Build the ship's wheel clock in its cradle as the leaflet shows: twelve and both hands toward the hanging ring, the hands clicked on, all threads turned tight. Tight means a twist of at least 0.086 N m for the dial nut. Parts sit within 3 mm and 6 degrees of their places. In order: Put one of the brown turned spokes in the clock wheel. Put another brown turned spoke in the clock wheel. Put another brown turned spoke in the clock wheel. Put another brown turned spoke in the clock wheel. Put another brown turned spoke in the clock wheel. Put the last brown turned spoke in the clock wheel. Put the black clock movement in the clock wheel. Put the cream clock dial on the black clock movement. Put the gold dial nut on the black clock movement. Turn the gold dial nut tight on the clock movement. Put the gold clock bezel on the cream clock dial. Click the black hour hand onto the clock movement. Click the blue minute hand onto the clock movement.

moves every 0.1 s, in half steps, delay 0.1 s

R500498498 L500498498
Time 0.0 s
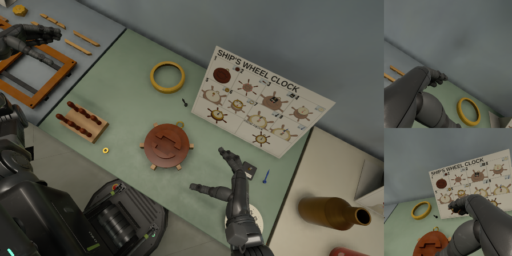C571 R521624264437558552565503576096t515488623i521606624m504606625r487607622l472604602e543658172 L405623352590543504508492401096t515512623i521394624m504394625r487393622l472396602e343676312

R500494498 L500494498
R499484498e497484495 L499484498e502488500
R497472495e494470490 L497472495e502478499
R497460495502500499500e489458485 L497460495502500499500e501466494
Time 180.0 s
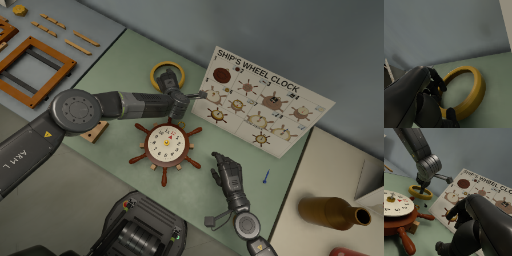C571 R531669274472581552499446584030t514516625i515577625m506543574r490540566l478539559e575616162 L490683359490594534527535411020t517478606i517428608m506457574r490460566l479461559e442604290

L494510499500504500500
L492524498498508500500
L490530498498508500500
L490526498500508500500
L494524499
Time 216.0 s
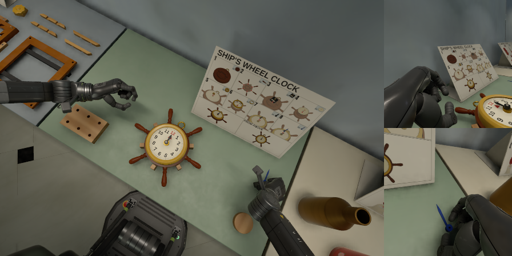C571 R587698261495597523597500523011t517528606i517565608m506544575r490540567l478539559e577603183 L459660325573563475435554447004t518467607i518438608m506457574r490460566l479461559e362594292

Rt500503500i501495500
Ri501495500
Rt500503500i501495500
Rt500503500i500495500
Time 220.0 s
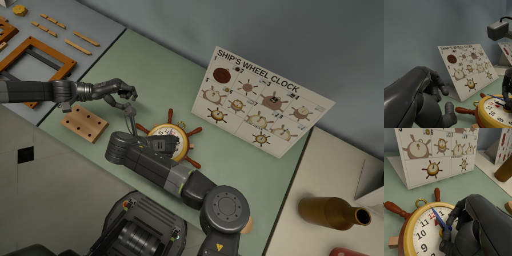C571 R489675294501596526600499500002t517534606i519557609m506544567r490542560l478540555e525615237 L459660325573563475435554447004t518467607i518438608m506457574r490460566l479461559e362594292

hold
hold
hold
R502498499498502501500e497508497
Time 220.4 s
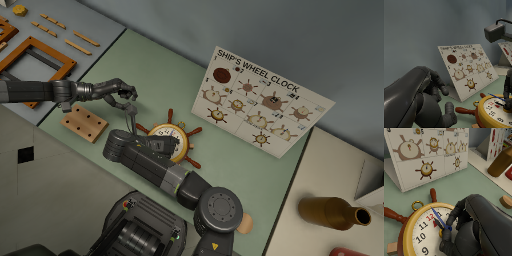C571 R489675294504596527600498495002t517534606i519557609m506544567r490542560l478540555e524616237 L460660325573563475435554447004t518467607i518438608m506457574r490460566l479461559e362594292

R502500499495502503500e495512495
R503502497495502503500e493514494
R502504499e493514494
R502506499
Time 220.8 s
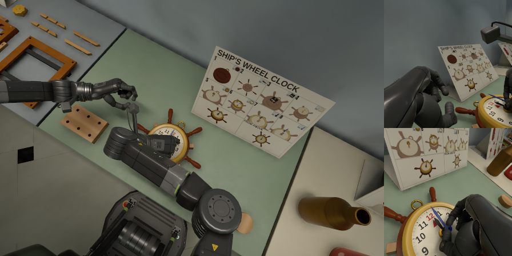C571 R490676294502597524600499494002t517534606i519557609m506544567r490542560l478540555e523619236 L459660325573563475435554447004t518467607i518438608m506457574r490460566l479461559e362594292

R499506496
R501502496
R500500498
hold
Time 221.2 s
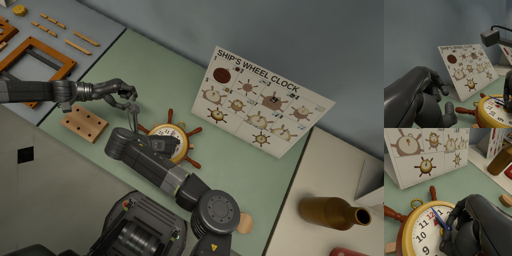C571 R489677294503597524600499494002t517534606i519557609m506544567r490542560l478540555e523620235 L460660325573563475435554447004t518467607i518438608m506457574r490460566l479461559e362594292

hold
Rt501501499i500497498
Rt500501500i500499500
Rt500499500i500501500
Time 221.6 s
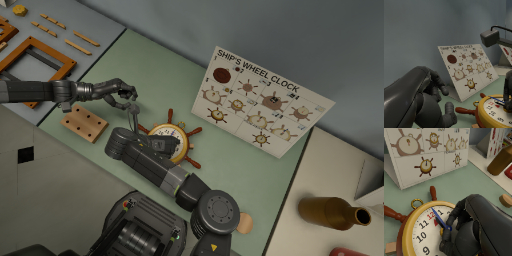C571 R489677294502597524600499494002t518534607i518557609m506544567r490542560l478540555e523620235 L460660325573563475435554447004t518467607i518438608m506457574r490460566l479461559e362594292

Ri500501500
Rt500498500i500502500
Rt500497500i500502500
Rt500495500i500506499m500500501r500500501l500500501
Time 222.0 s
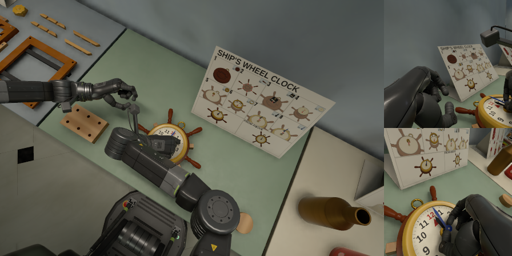C571 R489677294503597524600499494006t517531607i518560609m506544567r490542560l478540555e523620235 L460660325573563475435554447004t518467607i518438608m506457574r490460566l479461559e362594292

Rt500497500i499505499m500500504r500500502l500500502
Rt500500499m500500505l500500503
Rt500501500m500500505r500500502l500500502
R501496496t500501500r500500502l500500502
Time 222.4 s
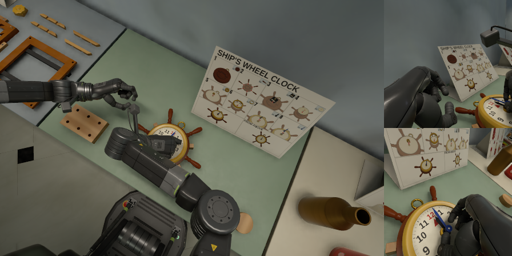C571 R489677294502597524600499494010t517529606i518564608m506544572r490542562l478540557e523620235 L460660325573563475435554447004t518467607i518438608m506457574r490460566l479461559e362594292

R501488496r500500502
R500480498498498500500m500500501r500500502
R500482498492490500500l501500501
R500492498484482500500r500499501
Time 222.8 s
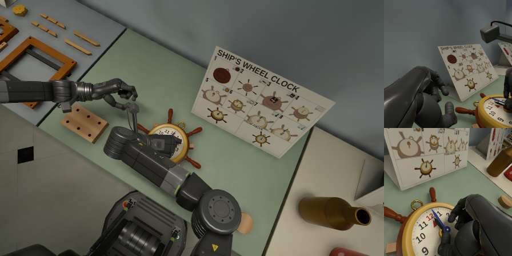C571 R489674294501598520600499499010t517529606i517564608m506544574r490541565l478540559e523618236 L460660325573563475435554447004t518467607i518438608m506457574r490460566l479461559e362594292

R501498496480476499500r500499501
R500498498480476499500l500499501
R500498498477476501500r500499501
R500498498479476501500
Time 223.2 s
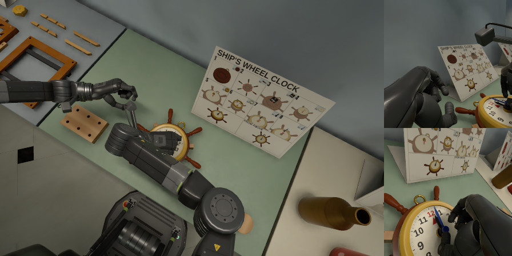C571 R489675294500600504599500517010t518529606i517564608m506544574r490540566l478539560e524616237 L460660325573563475435554447004t518467607i518438608m506457574r490460566l479461559e362594292

R499498496488484499500
R501498496
hold
Rt500503500i500497500
Rt500505500i501495500
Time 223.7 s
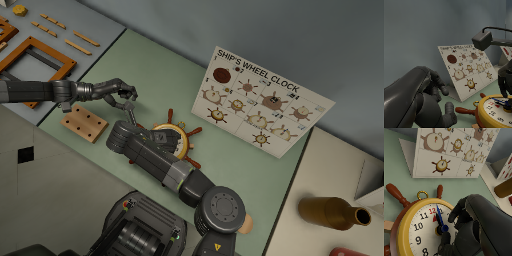C571 R489675293500600500598500522009t518530606i518564608m506544574r490540566l478539560e524615237 L460660325573563475435554447004t518467607i518438608m506457574r490460566l479461559e362594292

Ri501495500
Ri501495500
Ri500495500
Rt500501500i500495500
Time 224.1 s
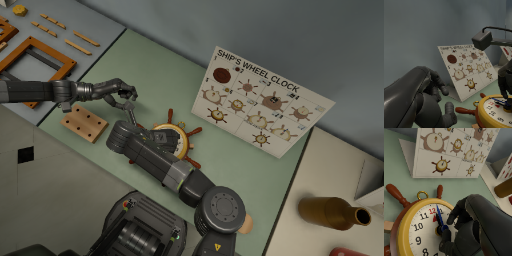C571 R489675293500600500598500521001t518535606i518557608m506544574r490540566l478539560e524615237 L460660325573563475435554447004t518467607i518438608m506457574r490460566l479461559e362594292

Rt500502500i501495500
Rt500503500i501495499
Rt500504500
hold
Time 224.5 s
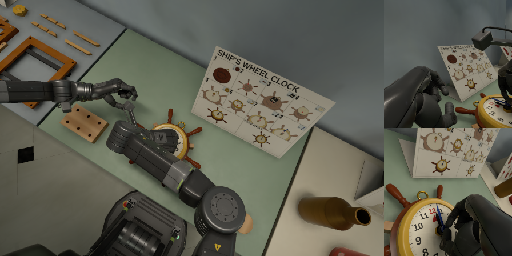C571 R489675293500600500598500521000t518538607i519552608m506544574r490540566l478539560e524615237 L460660325573563475435554447004t518467607i518438608m506457574r490460566l479461559e362594292

Rt500504500
Rt500504500
Rt500502499
Rt500502498i500497499m500500499r500500499l501500499
Rm500500497r500500497l501500497
hold
R500498498505500489500m500500497r500500497l500500498
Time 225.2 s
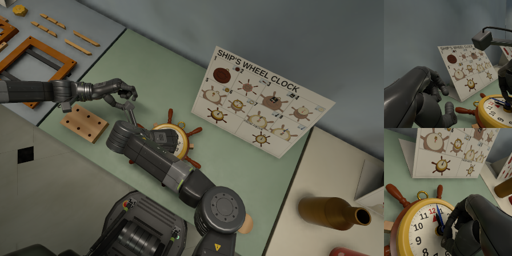C571 R489675293500600500598500521000t517540606i519551608m507544572r490540564l479539558e524615237 L460660325573563475435554447004t518467607i518438608m506457574r490460566l479461559e362594292

R501498496509500480500m500500497r500501498l500501498
R501502496506500485500r500501498
R500508498
R502506499500500498500r500501499
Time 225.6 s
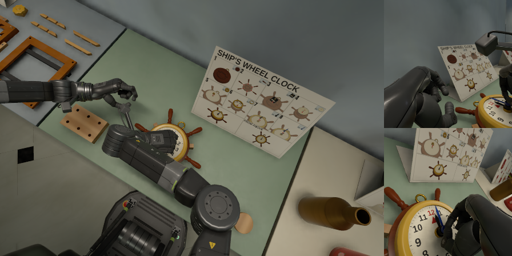C571 R490676293510599504597490521000t517540606i519551608m507544569r490541561l479540556e521615238 L459660325573563475435554447004t518467607i518438608m506457574r490460566l479461559e362594292

R501502496l500500499
Rt502509496i502492495
Rt503515491i503486490m500500498r500500499
Rt503519488i504483487m500500497r500501498l500501498
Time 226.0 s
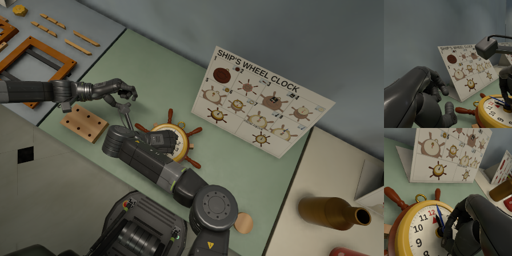C571 R490676293510599504597489521000t517540606i519550607m507544569r490541561l478540555e521616238 L460660325573563475435554447004t518467607i518438608m506457574r490460566l479461559e362594292

R501502496500492500500i504484488m500500497r500501497
R503502497500484500500m500500497l501501498e512510493
R503502497500486502500r499501497l500501498
Rm500501498
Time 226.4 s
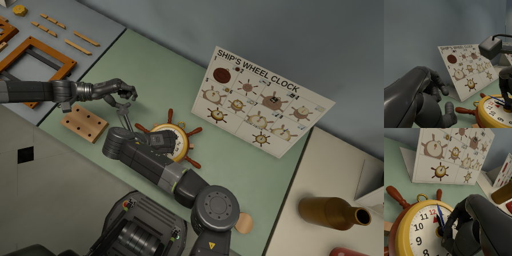C571 R490676293509599505595489529000t517540606i519550607m507544564r490542557l479541552e523617237 L460660325573563475435554447004t518467607i518438608m506457574r490460566l479461559e362594292

hold
Rm500501499
hold
R503506497
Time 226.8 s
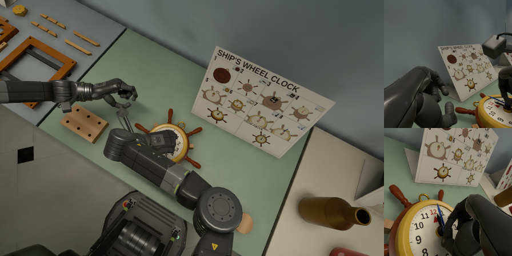C571 R490676293509599505595490529000t517540606i519550607m507545563r489543556l478542551e523617237 L459660325573563475435554447004t518467607i518438608m506457574r490460566l479461559e362594292

R503510497
hold
R503510497
hold
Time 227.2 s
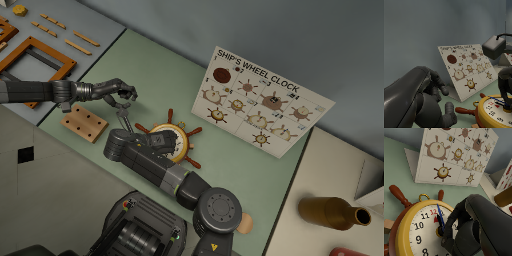C571 R490676294509599506595490529000t517540606i519550607m507545563r489543556l478542551e523617237 L459660325573563475435554447004t518467607i518438608m506457574r490460566l479461559e362594292

hold
R503516497
R503522497e490522491
R503526497e488528489
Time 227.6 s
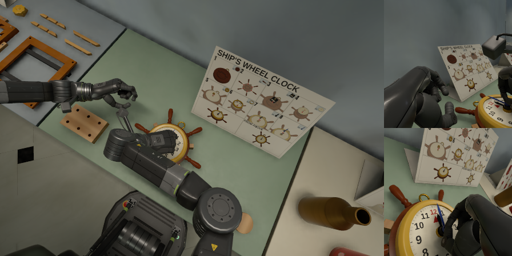C571 R489676294509599506595489529000t517541605i519550606m507545563r489543556l478542551e523618237 L459660325573563475435554447004t518467607i518438608m506457574r490460566l479461559e362594292

R503530497e490526489
R503532497498500500500
hold
hold
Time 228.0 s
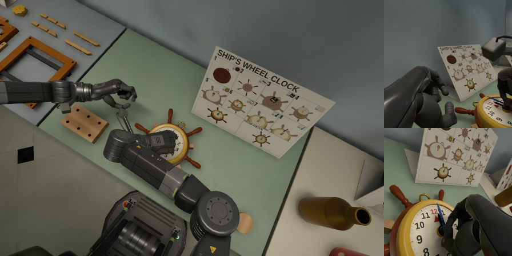C571 R489676294510599507595488529000t517541604i520551605m507545563r489543556l478542551e522620236 L459660324573563475435554447004t518467607i518438608m506457574r490460566l479461559e362594292

R505518497t503516492i503484492l500500499
R505508497t502512495i502488495m500500499
R505500497t502510496i502490496
R503492497t502509496i502491496
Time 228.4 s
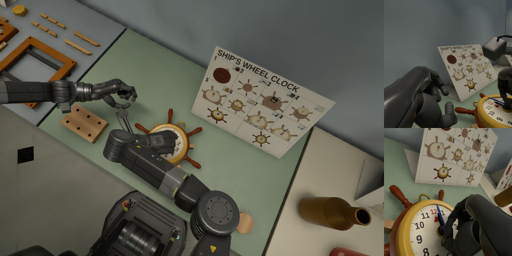C571 R489676294510599506595489529000t517541605i520551606m507545563r489543556l478542551e523620236 L459660325573563475435554447004t518467607i518438608m506457574r490460566l479461559e362594292

R503492497t501505497i501496497m500499503r500500502l501500501
Rt501498499i500504499m499499507r500499504l501498505
Rt501493500i499510500m499499509r501497507l501499506
Rt500492501i498510501r500498507l501498507
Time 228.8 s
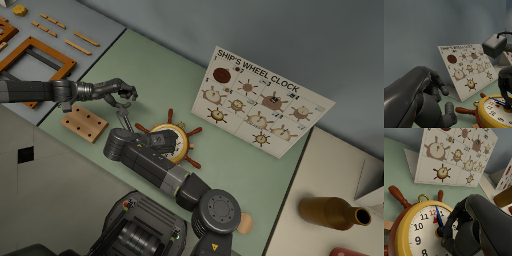C571 R490675293510599505595489529000t518540605i520553606m506544567r490542559l478540554e523619236 L460660325573563475435554447004t518467607i518438608m506457574r490460566l479461559e362594292

Rm500500502r500499505
Rm500500502r500500502
Rm500500502r500500502l500500501
Rr500500501
R500492498m500500502
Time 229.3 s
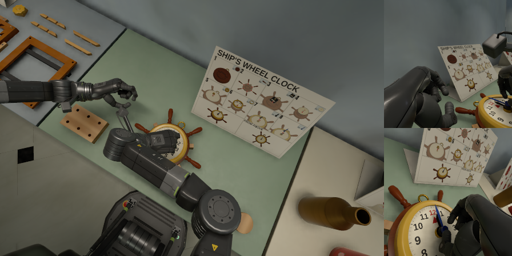C571 R490675293510599505595489529005t517533606i518562608m506544573r490540566l479539559e523619236 L460660325573563475435554447004t518467607i518438608m506457574r490460566l479461559e362594292

R500488498
hold
hold
hold
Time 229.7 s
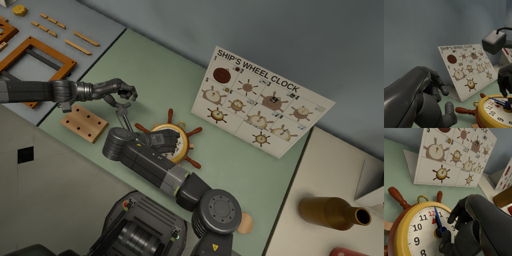C571 R490674294510599505595489529005t517532606i518562608m506543574r490540566l479539559e523619236 L460660325573563475435554447004t518467607i518438608m506457574r490460566l479461559e362594292

R512472493500496502500t500494501i499506500 Lt500507501i499495500
R526448486500490506500t499489500i498511500 Lt499511500i498489500
R551448476501480511500t497486501i498515500 Lt498514501i498485500
R573464463503470513500t497485507i498516508e613474452 Lt497515506i498483507
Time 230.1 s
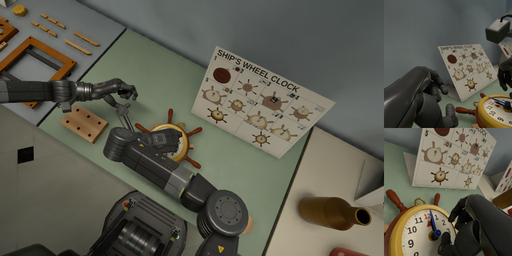C571 R493667292506600506594492534017t517525607i517570608m506543574r490540566l479539559e534616233 L459660325573563475435554447016t517475607i517431608m506457574r490460566l479461559e362594292

R584472451505466512500t498487510i499511509e627472430 Lt497513510i499490509
R587476439511466507500i500507508e621474413 Li499493508
R581484430518468500500i500503503e609478399 Li499497504
R569490429521472497500t500498501 Lt501502501
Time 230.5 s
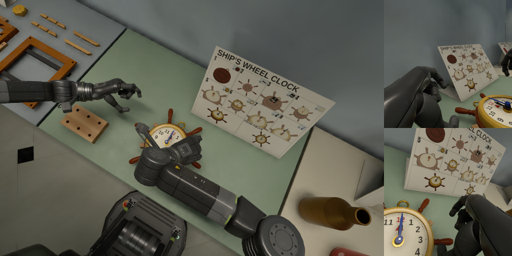C571 R513662280498599515581493558040t514509617i515585618m506544574r490540566l479539559e560610215 L460660325573563475435554447039t514490617i515416618m506457574r490460566l479461559e362594292

R541496452513484497500t501499501 Li500499500
R513498481 Lt501501500
hold
R500500502500500500500
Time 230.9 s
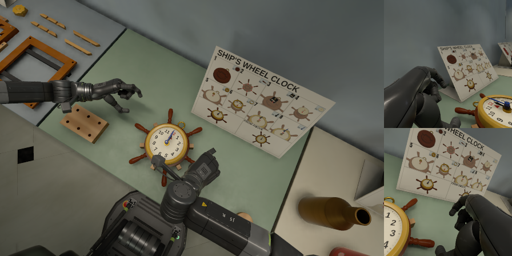C571 R518661274498598521577488563041t515508618i515585618m506544574r490540566l479539559e566609206 L460660325573564475435554447041t515491617i515415618m506457574r490460566l479461559e362594292

hold
hold
hold
R501498496
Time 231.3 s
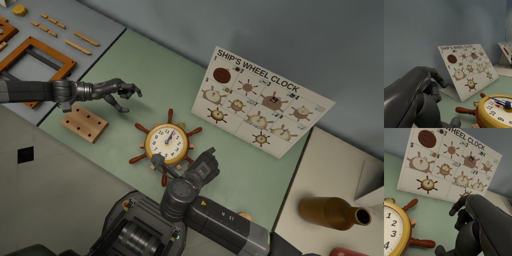C571 R518661274498598521577488563041t515508618i515585618m506544574r490540566l479539559e566609206 L460660325573563475435554447041t515492617i515415618m506457574r490460566l479461559e362594292

R501498496
R501498496
L501496496
R501498496
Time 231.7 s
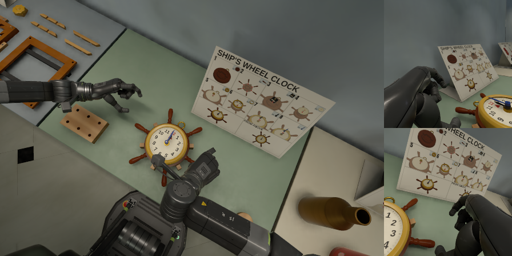C571 R518661274498598521577488563041t515508618i515585618m506544574r490540566l479539559e566609206 L460660325573563475435554447041t515492617i515415618m506457574r490460566l479461559e362594292

hold
hold
hold
hold
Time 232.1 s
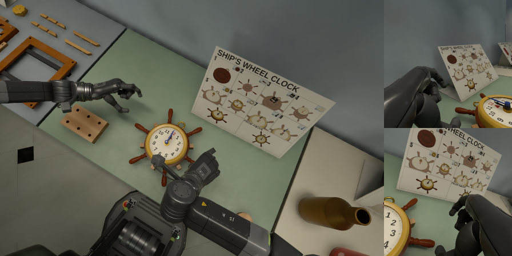C571 R518661274498598521577488563041t515508618i515585618m506543574r490540566l479539559e566609206 L460660325573563475435554447041t515492617i515415618m506457574r490460566l479461559e362594292

hold
hold
hold
hold
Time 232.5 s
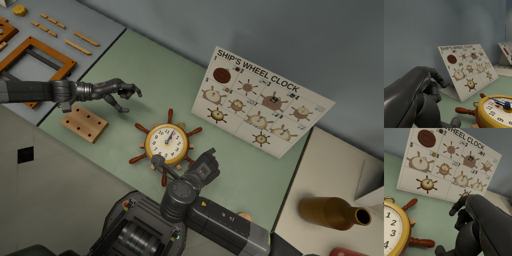C571 R518661274498598521577488563041t515508618i515585618m506544574r490540566l479539559e566609206 L460660325573563475435554447041t515492617i515415618m506457574r490460566l479461559e362594292

done
